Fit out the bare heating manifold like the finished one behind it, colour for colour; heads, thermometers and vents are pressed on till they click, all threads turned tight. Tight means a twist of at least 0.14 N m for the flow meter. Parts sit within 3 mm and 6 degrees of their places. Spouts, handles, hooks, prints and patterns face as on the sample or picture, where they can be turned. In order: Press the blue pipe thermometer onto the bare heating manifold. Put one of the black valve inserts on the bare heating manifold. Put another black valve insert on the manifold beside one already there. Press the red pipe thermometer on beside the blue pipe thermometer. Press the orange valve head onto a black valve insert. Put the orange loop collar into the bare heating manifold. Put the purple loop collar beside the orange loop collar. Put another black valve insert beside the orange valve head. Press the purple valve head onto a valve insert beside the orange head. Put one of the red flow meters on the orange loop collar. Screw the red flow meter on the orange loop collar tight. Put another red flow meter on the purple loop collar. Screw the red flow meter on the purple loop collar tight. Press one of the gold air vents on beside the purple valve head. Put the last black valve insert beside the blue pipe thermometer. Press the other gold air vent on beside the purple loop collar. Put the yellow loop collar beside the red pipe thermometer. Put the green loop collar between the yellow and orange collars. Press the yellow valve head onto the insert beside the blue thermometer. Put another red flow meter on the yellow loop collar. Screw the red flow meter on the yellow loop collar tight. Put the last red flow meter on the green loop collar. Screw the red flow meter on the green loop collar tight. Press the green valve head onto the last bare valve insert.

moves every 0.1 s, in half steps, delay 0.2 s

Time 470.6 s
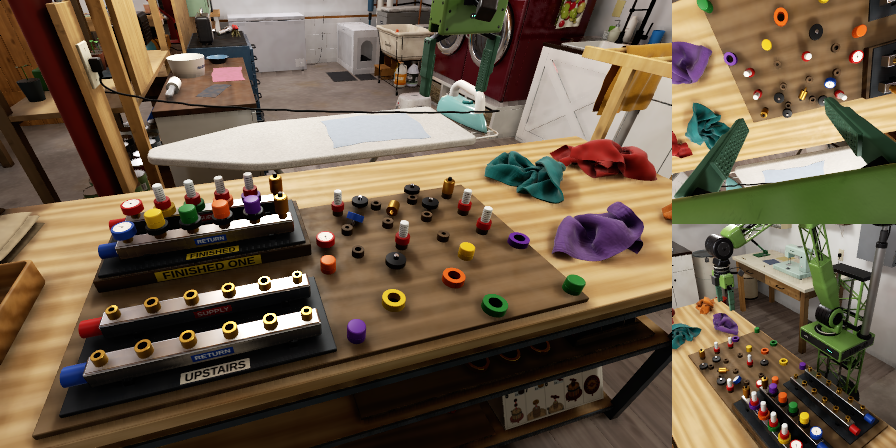C536 R553548417500600500404500473104e581448311

hold
R490504502503492501500
R476510505505482502460
R465522510508466503460
R457538511513450506460
R453548511515442509464
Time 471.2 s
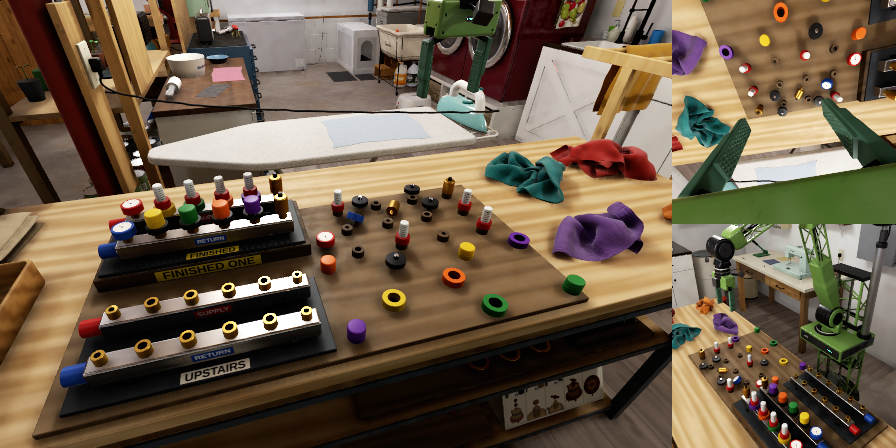C536 R550549417499600503407500464091e580448311

R453548511515440511500
R453550511514440514500
R452550509510442515500
R452550509509442516500
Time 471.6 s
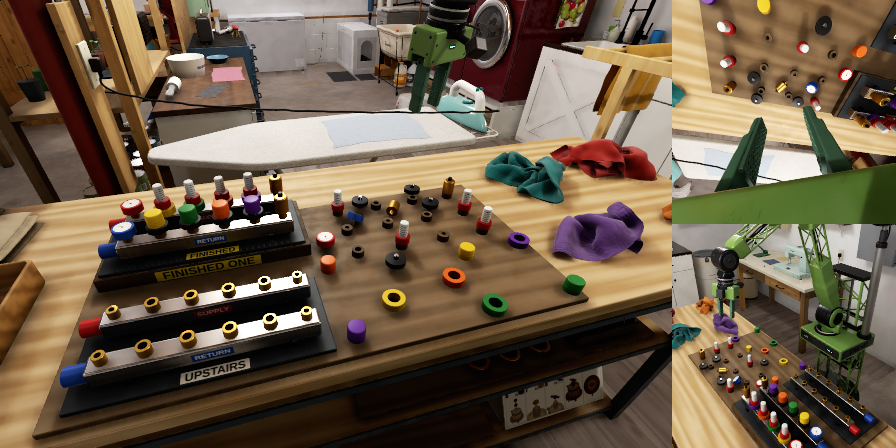C536 R540559420489599511430500428048e578448312

R451550507509442516500
R454546504507442517500
R454546504505442517500
R455548501503442518500
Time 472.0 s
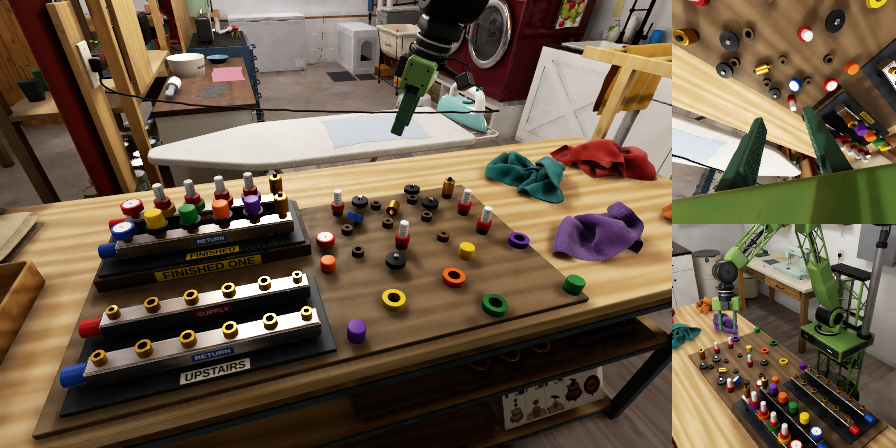C536 R529570421474596509467500406048e576451319

R456550498500442517500
R459552499499440518500
R461554499497440519500
R464554497495440519500
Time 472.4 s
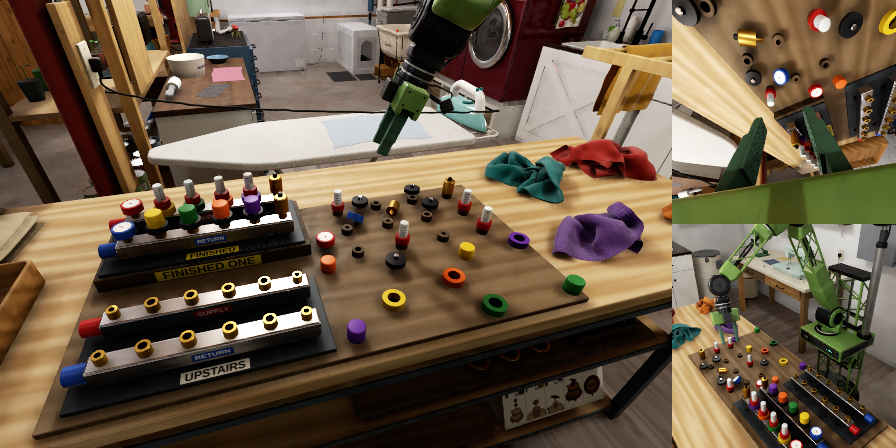C536 R520581421461592496510500401048e573457331

R468556496494440517500
R472558494492440516500
R477558492489440515500
R484560492487442512500
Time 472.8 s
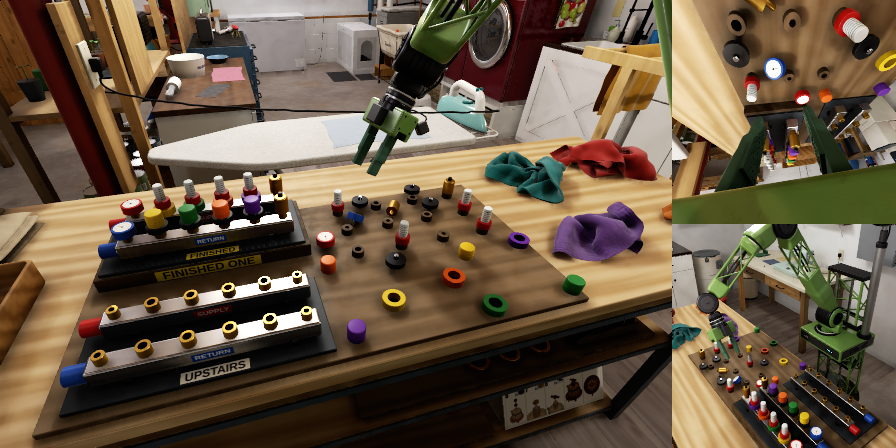C536 R512593421456586473553500415048e568468347

R490558491489446509500
R495554493490460508500
R499546498495480504500
R502534499
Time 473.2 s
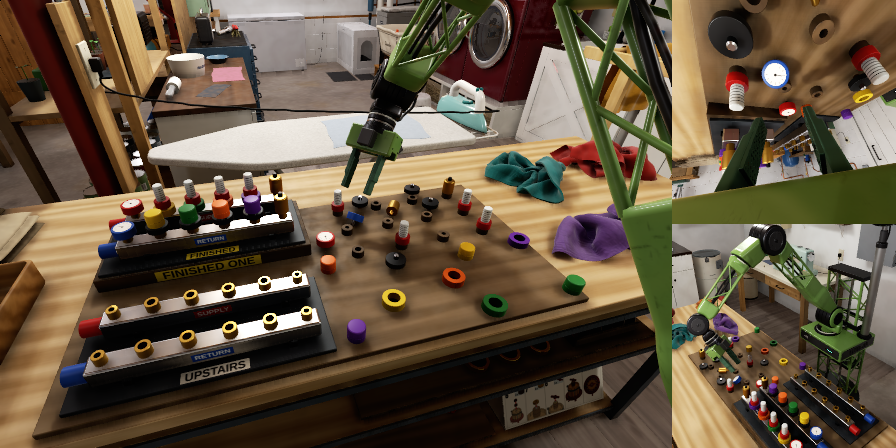C536 R509607419466578447584500446048e558485367

R500520500500500500500
R501512502
hold
hold
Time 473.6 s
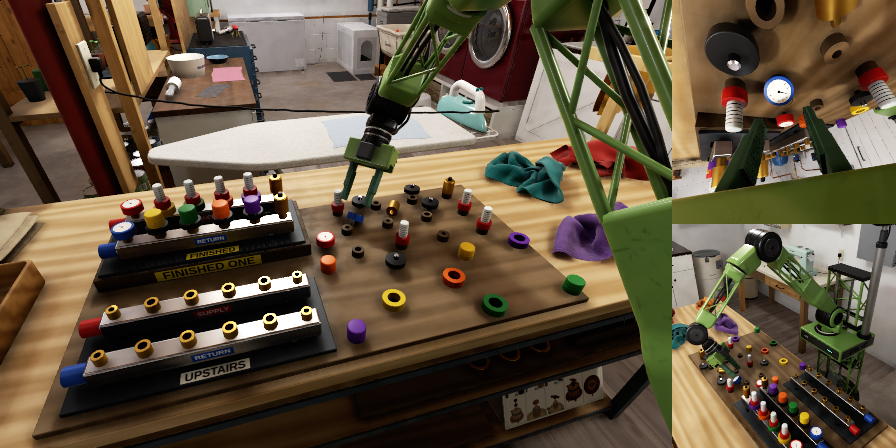C536 R509612419467578446586500448048e557488369

hold
R499520498
R500542496500502500500
R499548498
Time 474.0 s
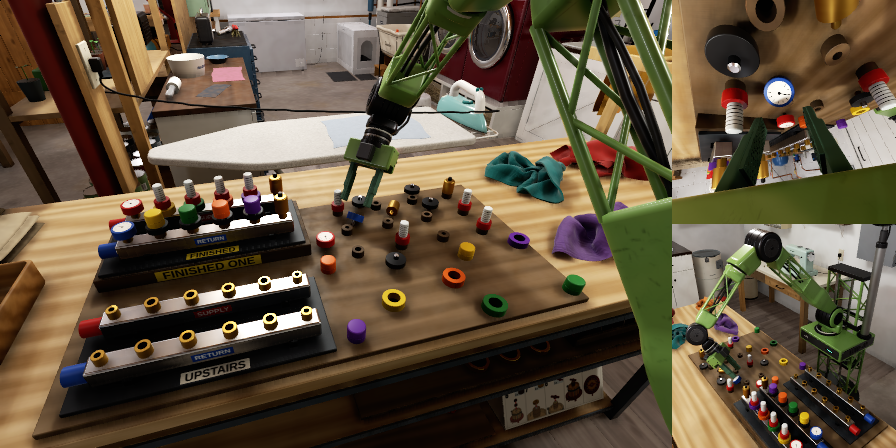C536 R509613419467578446585500448048e557488370

R500536500
R500526500
R500516500
R500506500
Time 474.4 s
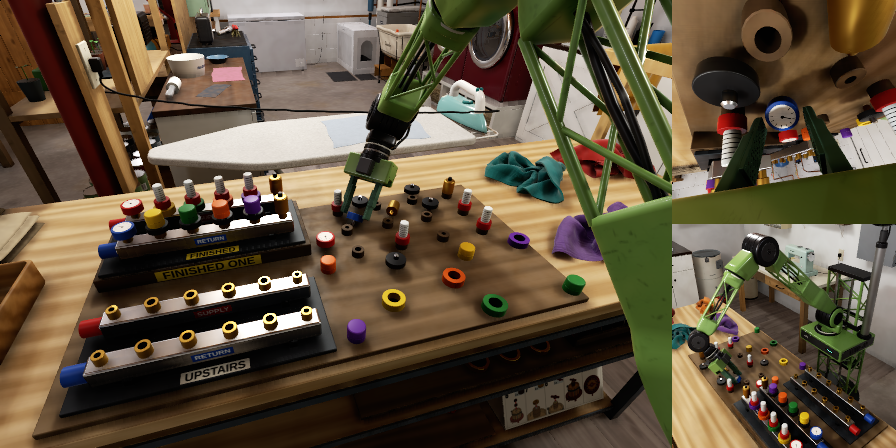C536 R509622418467578446585500447048e556492373

hold
R500500500500500500480
hold
hold
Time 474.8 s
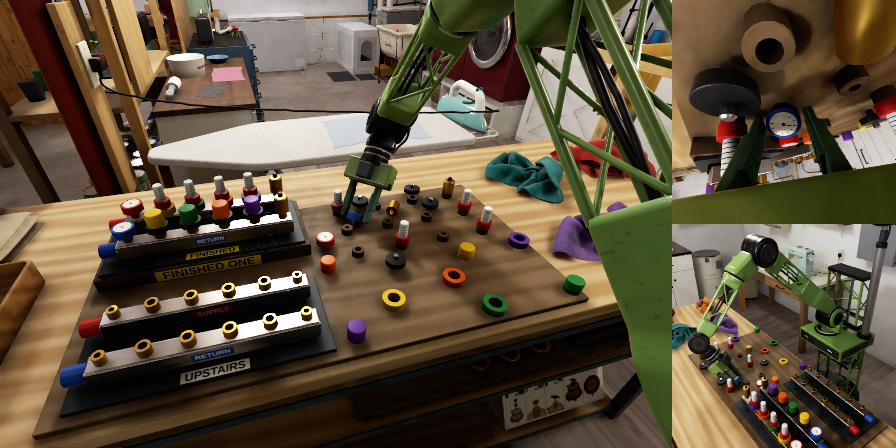C536 R509623418467578446585500447048e556493374

hold
hold
hold
R500496500
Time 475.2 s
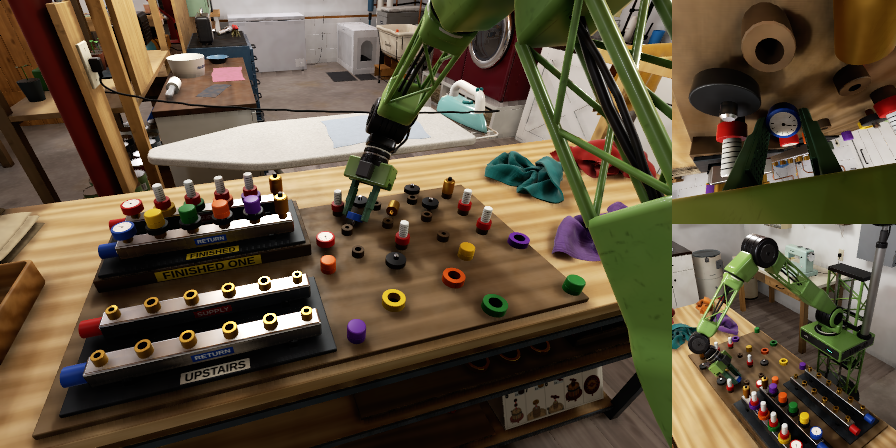C536 R509623418467578446585500447038e556493374

R500476500
R500452500
R500438500
R500440500
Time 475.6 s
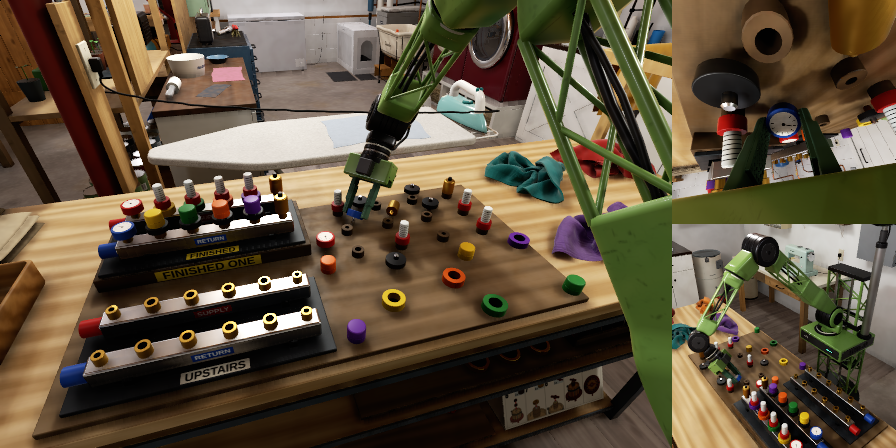C536 R509618418467578447585500447037e557490372

R500456500
R502468499
R500468500
R500452500
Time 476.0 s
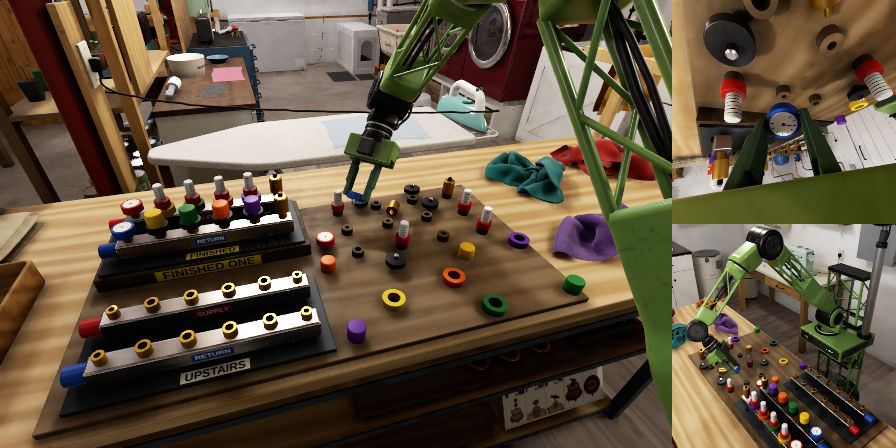C536 R509608418467578447585500447037e558486368

R500430500
R500416500
R500420500
R500432500
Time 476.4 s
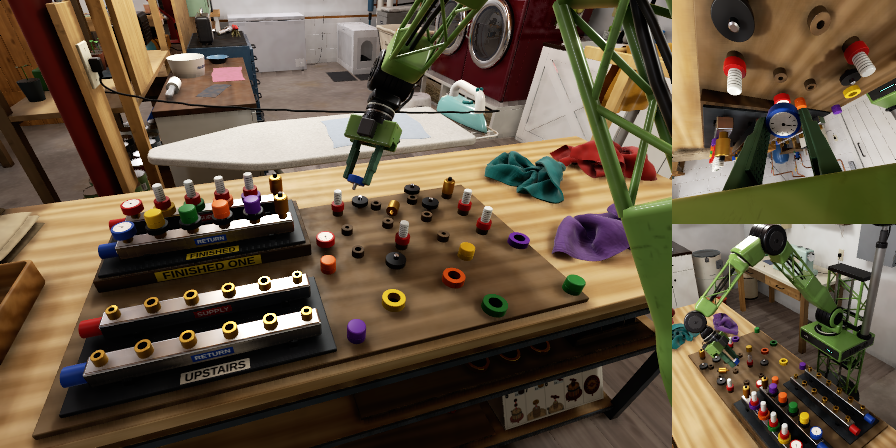C536 R509596418467578447585500447037e560482363

R500458500
R500476500
R500490500
hold
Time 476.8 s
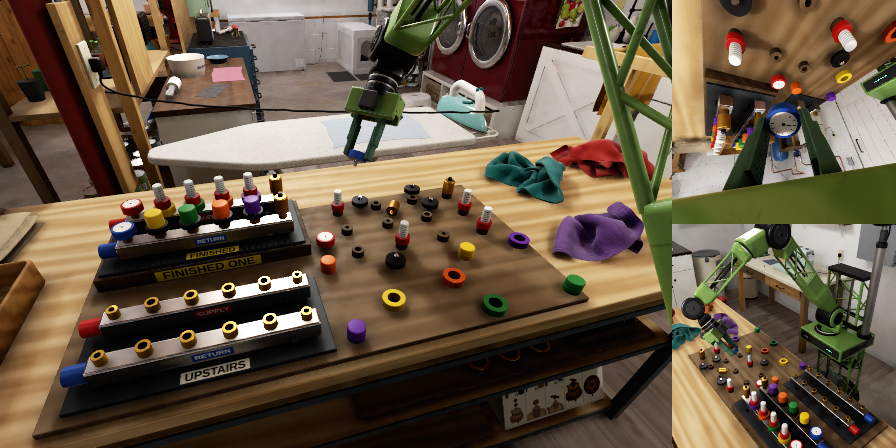C536 R509584418467578447585500447037e561476358

hold
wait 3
B500503499
B500508497
B500514495
